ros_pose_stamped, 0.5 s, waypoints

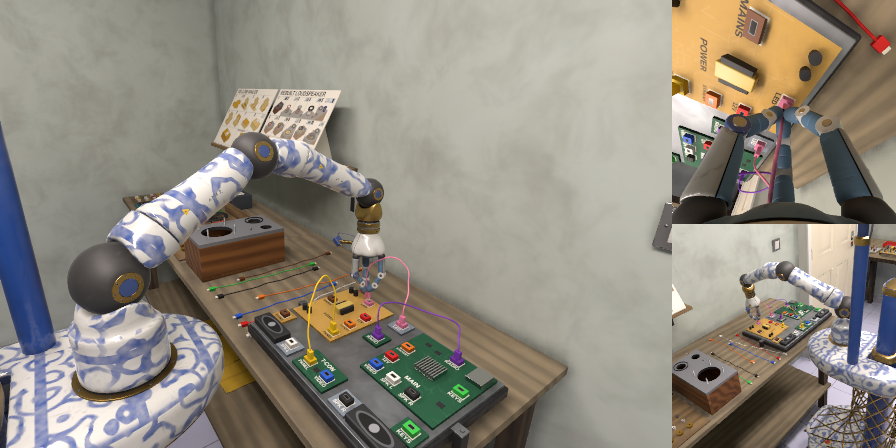R 636 32 100, -7 -12 -99, 100 -7 -6, 1, tips 0 -10 148, 7 4 147, -7 3 146. Base. Camera 17 -637 588, 57 75 -33, 80 -60 2
pose: {position: {x: 0.6356, y: 0.0316, z: 0.0998}, orientation: {x: 0.729, y: 0.681, z: -0.068, w: 0.021}}
gripper: {position: 0.0010}
thumb: {thumb_x: 0.0000, thumb_y: -0.0097, thumb_z: 0.1477}
index: {index_x: 0.0071, index_y: 0.0045, index_z: 0.1466}
middle: {middle_x: -0.0067, middle_y: 0.0031, middle_z: 0.1456}
base: {forward: 0.0000, left: 0.0000, turn_left: 0.000}

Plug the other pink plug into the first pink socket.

pose: {position: {x: 0.6355, y: 0.0307, z: 0.1026}, orientation: {x: 0.729, y: 0.680, z: -0.068, w: 0.021}}
gripper: {position: 0.0000}
thumb: {thumb_x: 0.0000, thumb_y: -0.0075, thumb_z: 0.1466}
index: {index_x: 0.0079, index_y: 0.0039, index_z: 0.1467}
middle: {middle_x: -0.0049, middle_y: 0.0034, middle_z: 0.1457}
